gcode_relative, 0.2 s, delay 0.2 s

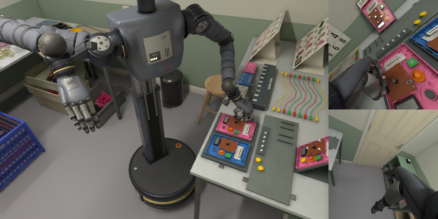R 330 -370 1266, 0 0 -100, 100 0 0, 96, tips 15 -12 123, 21 106 124, 4 106 125, -13 107 122, -28 104 102. L 343 352 824, -1 0 -100, -85 -53 1, 10, tips 18 -29 107, 18 -64 108, 6 -43 72, -10 -41 62, -22 -39 58. Base. Camera 900 -399 1740, -65 33 -68, 51 86 -7

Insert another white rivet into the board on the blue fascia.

T2 G91 G1 X26.2 Y-2.1 Z9.1 A0.0 B0.0 C0.0 S9.7
T2 M100 (ring) 0.0 0.0 1.2
